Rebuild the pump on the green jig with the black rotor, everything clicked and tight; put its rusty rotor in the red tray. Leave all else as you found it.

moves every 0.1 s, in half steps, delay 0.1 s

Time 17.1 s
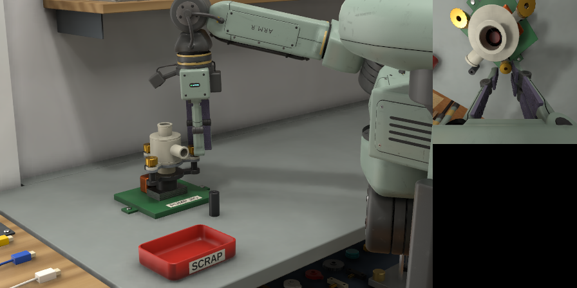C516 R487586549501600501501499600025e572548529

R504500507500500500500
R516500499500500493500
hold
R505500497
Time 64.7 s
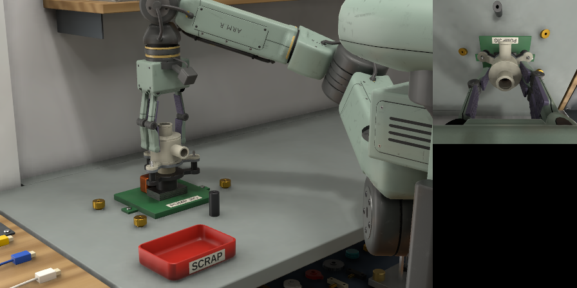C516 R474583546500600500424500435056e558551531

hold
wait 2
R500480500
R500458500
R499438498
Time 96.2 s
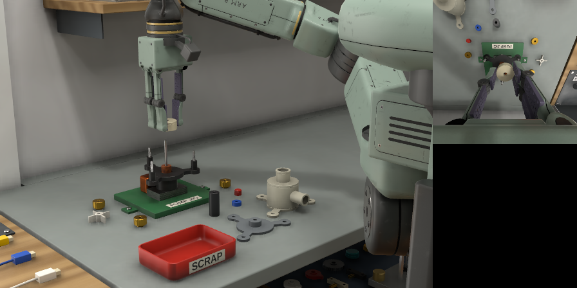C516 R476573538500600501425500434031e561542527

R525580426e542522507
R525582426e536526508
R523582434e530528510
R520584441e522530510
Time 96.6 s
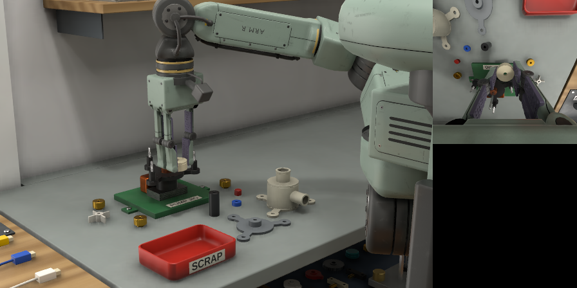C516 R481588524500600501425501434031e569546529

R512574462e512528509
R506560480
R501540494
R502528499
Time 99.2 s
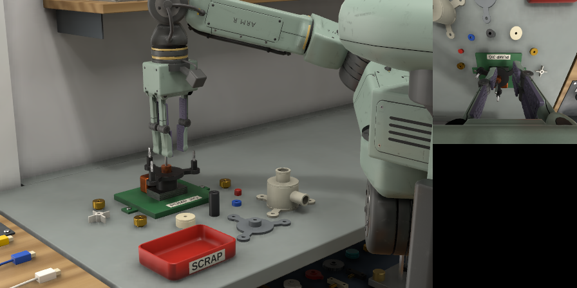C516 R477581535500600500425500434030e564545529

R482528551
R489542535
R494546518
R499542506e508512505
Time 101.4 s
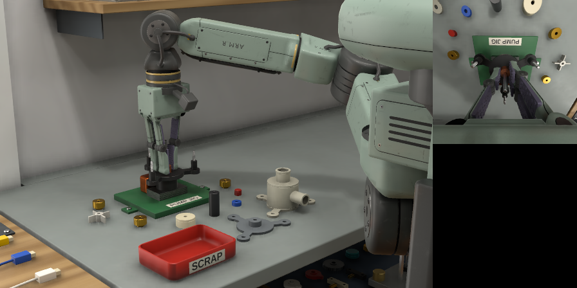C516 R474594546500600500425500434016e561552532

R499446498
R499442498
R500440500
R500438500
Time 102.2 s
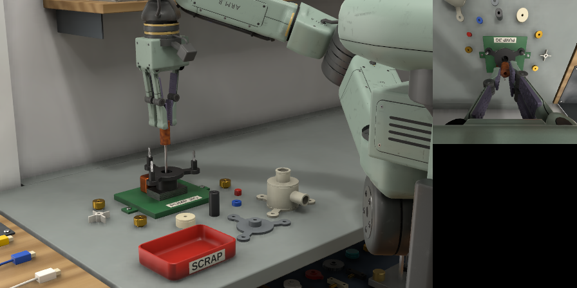C516 R474571546500600500425500434016e557542527

R507460472
R511480446
R516506420
R520524403
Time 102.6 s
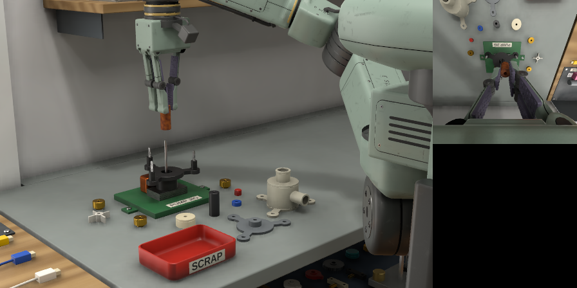C516 R475564538500600500425500434016e557538525

R521536398e539500499
R522538395e534498498
R521538393e527498498
R521536393e520498497
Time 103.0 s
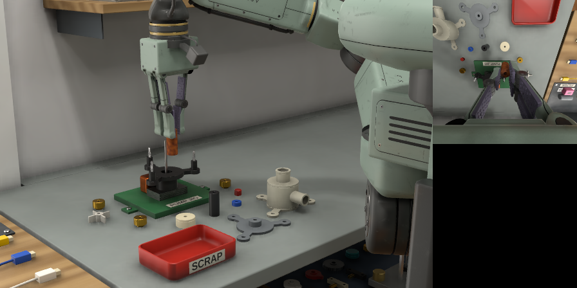C516 R479571517500600501425501434016e564537525

R521538393e504514507
R520538396e492526514
R520540399e487518510
R520542399e484508505
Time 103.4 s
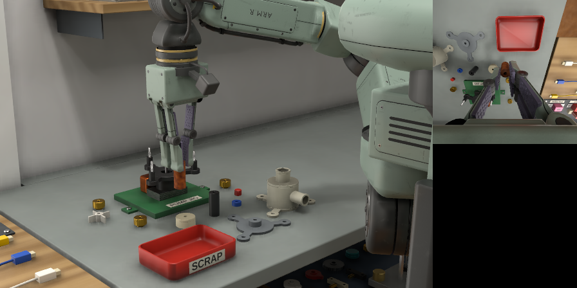C516 R484579496500600501425500434016e566539526

R517552417e473526514
R512562439e473540521
R506564468e484540519
R502558487
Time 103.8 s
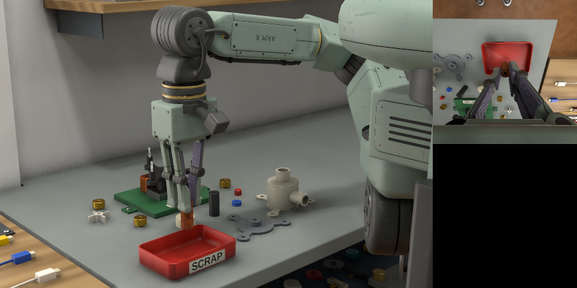C516 R487590481500600500425500434016e562543528

R501544497
R500532500
R500518500
R500512500
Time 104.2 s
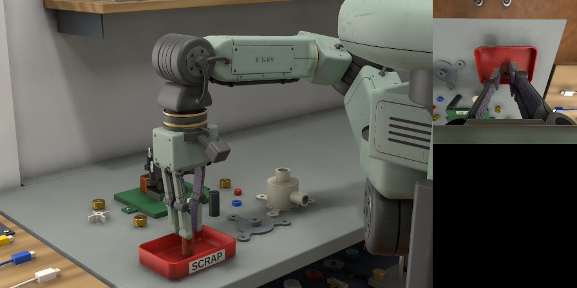C516 R487598480500600500425500434016e561548530

hold
R500504500500500500515
R500502500
hold
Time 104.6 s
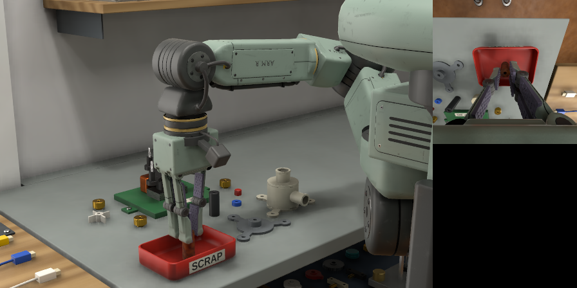C516 R487599480500600500425500434021e561549530

hold
hold
hold
R500480500
R500458504
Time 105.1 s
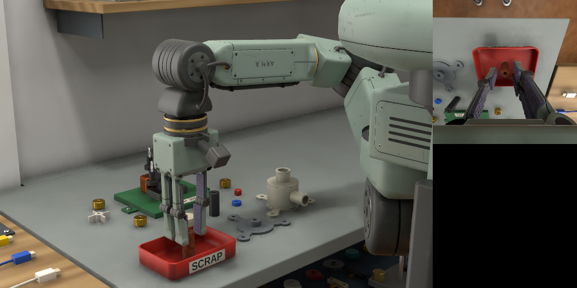C516 R487599480500600500425500434032e561549530

R503448520
R509452541
R516470572
R520488598
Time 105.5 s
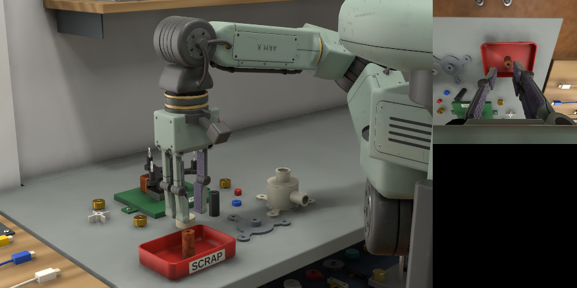C516 R487590484500600500425500434032e563547530

R524502612e563534506
R524506615e565512495
R523506610e560494487
R522508604e548500489
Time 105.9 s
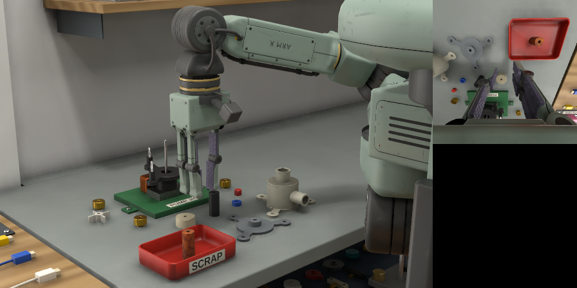C516 R493590507500600499425499434032e578552530

R519512587
R514516564
R508518540e515506498
R505518523e513492494
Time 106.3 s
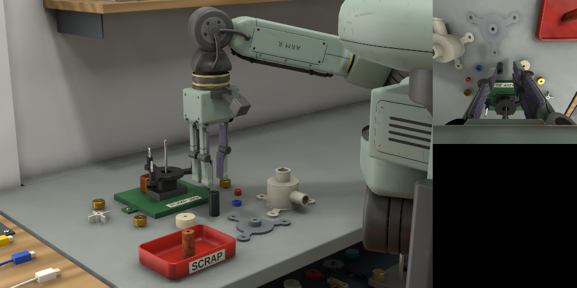C516 R496592524500600499425499434032e584555529

R502514511e509484492
R500512504e509484492
R498508501e506490494
R500504500
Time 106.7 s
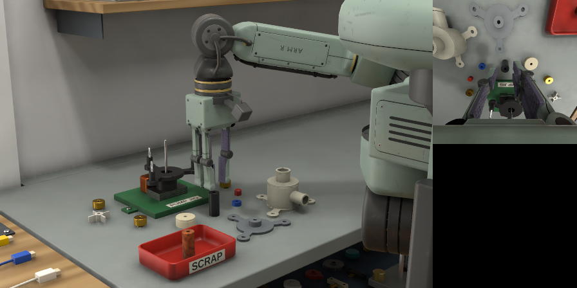C516 R497595526500600500425500434032e585552528

R500502500
hold
hold
R500510500
R500518500
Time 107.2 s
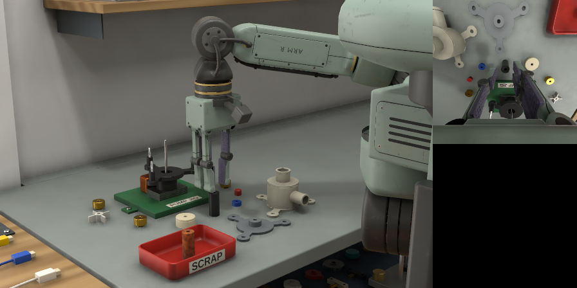C516 R497596526500600500425500434032e585552528

R500520500
R500516500
R500512500
R500508500
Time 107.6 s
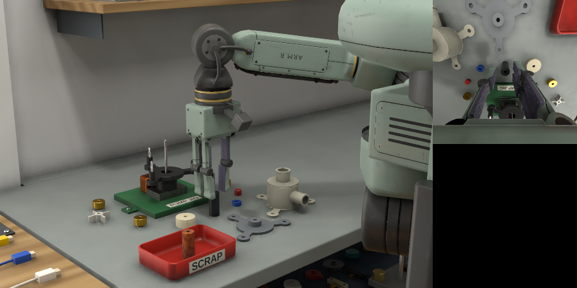C516 R497599526500600500425500434032e585554528

R500506500
hold
R500502500
R500500500500500500478
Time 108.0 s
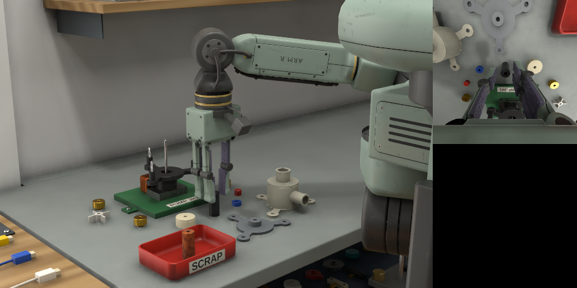C516 R497600526500600500425500434032e586554528

hold
hold
hold
hold
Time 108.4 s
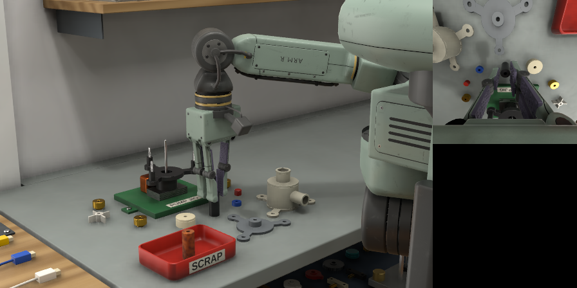C516 R497600526500600500425500434017e586554528

hold
hold
hold
hold
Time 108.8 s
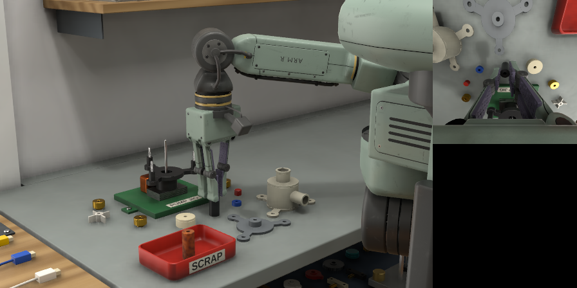C516 R497600526500600500425500434017e586554528

hold
R498480501
R493458504
R479432515
R464420529
R452416541
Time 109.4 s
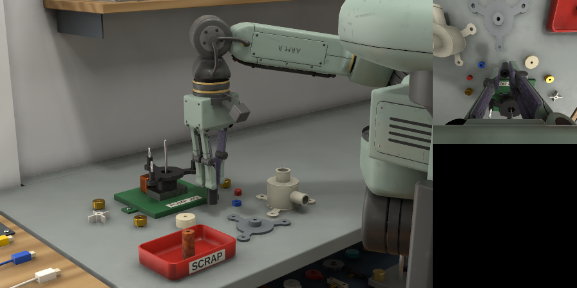C516 R495593527500600500425500434017e583551528

R445418548
R442418550
R442422550
R447434544
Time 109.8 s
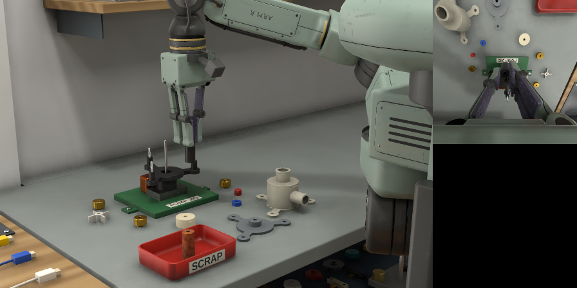C516 R484576536500600499425500434017e569544528

R454448540
R467480530
R479510520
R492526510
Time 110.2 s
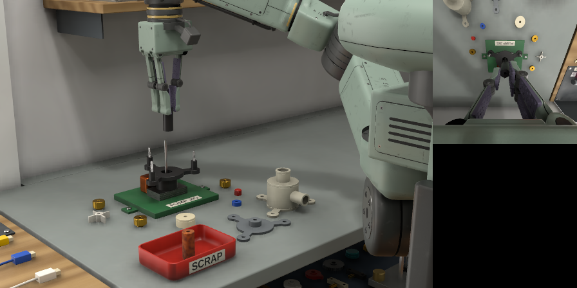C516 R475565544500600499425500434017e556540526

R497524502
R500518500
R500512500
R500508500e504498500
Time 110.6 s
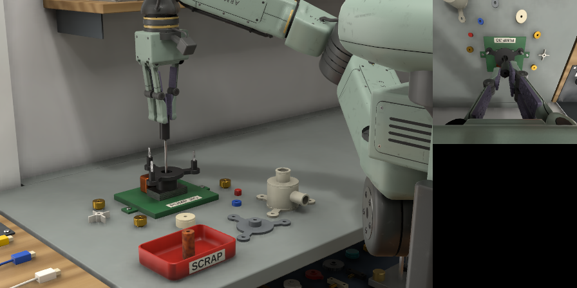C516 R474570545500600500425500434017e556542527

R500506500
hold
hold
R500502500
R500498500
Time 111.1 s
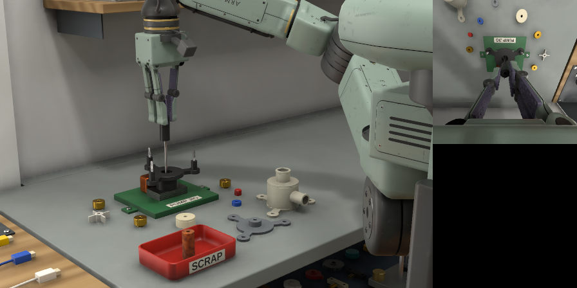C516 R474570545500600500425500434017e556541527

R500496500
R500494500
hold
hold
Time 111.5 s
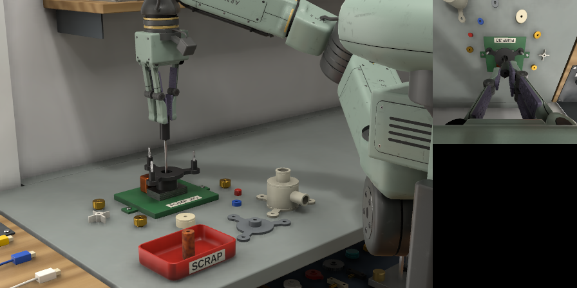C516 R474570545500600500424500434017e556541527

hold
R500502500
R500506500
R500508500
R500506500
R500506500
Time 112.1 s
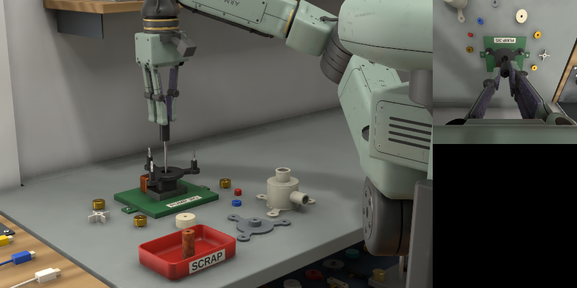C516 R474570545500600500425500434017e556541527

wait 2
R500502500
R500498500
R500496500
R500494500
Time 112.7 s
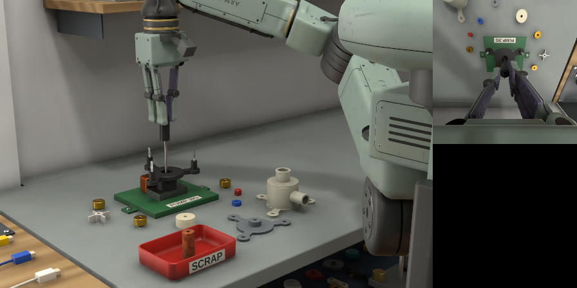C516 R474570545500600500425500434017e556541527

hold
hold
hold
R499502503
R498506504
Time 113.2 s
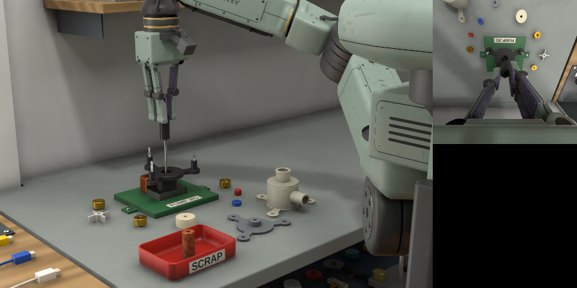C516 R474570545500600500425500434017e556541527

hold
R500506500
R500506500
hold
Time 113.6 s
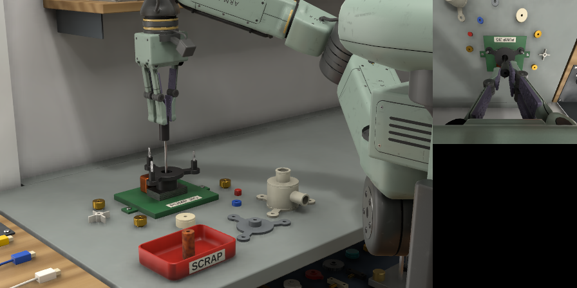C516 R474570546500600500425500434016e556541527

hold
R500502500
R500498500
R500496500
R500494500
hold
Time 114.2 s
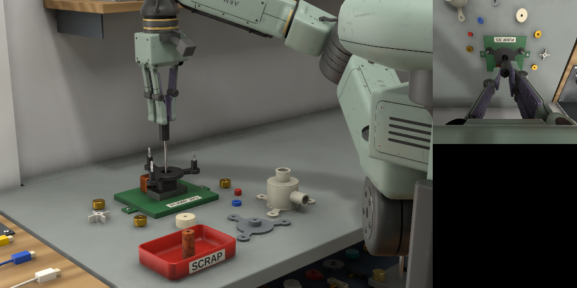C516 R473570546500600500424500434016e556541527

hold
hold
R502502496
R504504495
R503506498
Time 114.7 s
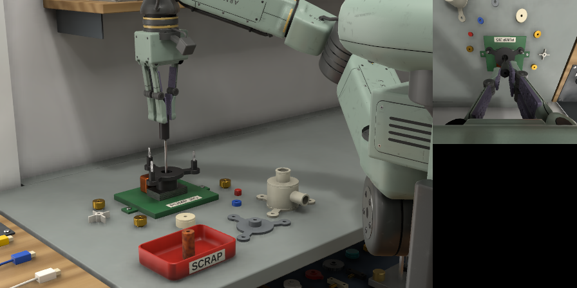C516 R474570546500600500425500434016e556541527

R502508499
R500506500
R500508500
hold
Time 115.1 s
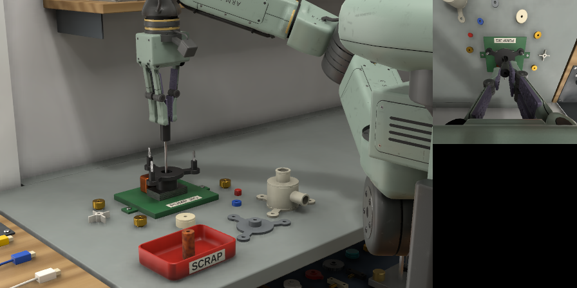C516 R474570545500600500425500434016e557541527

hold
R500504500
R500500500
R500496500
R500494500
hold
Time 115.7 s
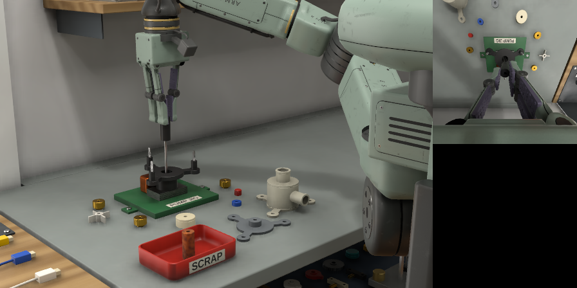C516 R474570545500600500425500434016e556541527

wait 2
R498502501
R496506500
R496508500
R498506501
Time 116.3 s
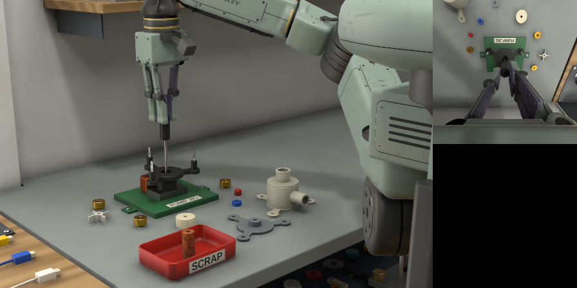C516 R474570545500600500425500434016e556541527

R498506501
R498508501
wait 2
R498504501
R498500501
R500496500
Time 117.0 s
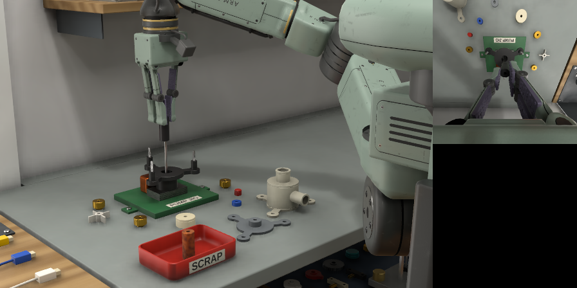C516 R473570545500600500424500434016e556541527

R500494500
hold
hold
hold
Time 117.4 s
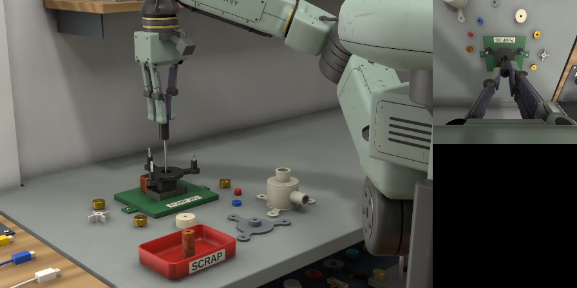C516 R473570545500600500424500434016e555541527

R504502502
R505504504
R505506504
R501506502
R500506500
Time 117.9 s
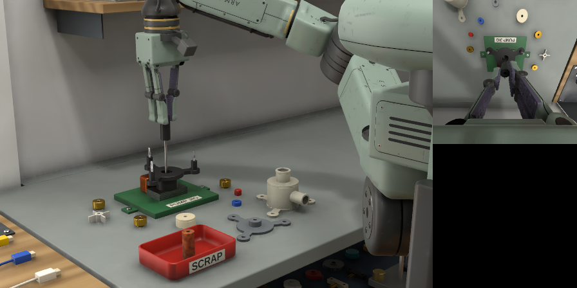C516 R474570546500600500425500434016e556541527

hold
hold
R500500500
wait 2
R500516500
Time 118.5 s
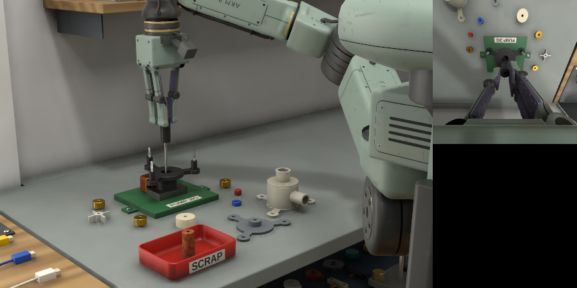C516 R474571546500600500425500434016e556542527

R500534500
R500548500
R500550500
R500552500
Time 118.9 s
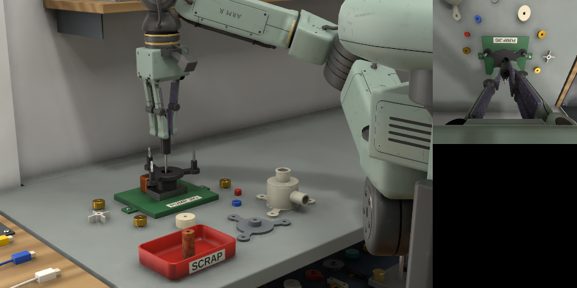C516 R474578546500600500424500434016e558545529

R503550501
R501548502
R501542502
R501534502
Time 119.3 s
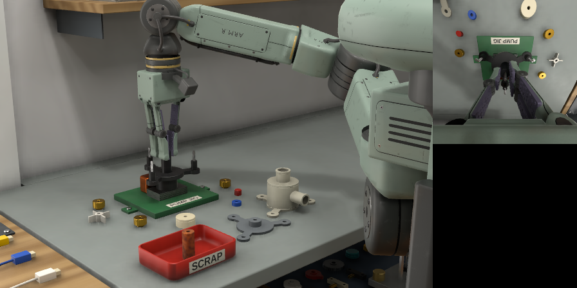C516 R474588546500600500425500434016e560549531

R501524502
R503516501
R503512501
R501506502
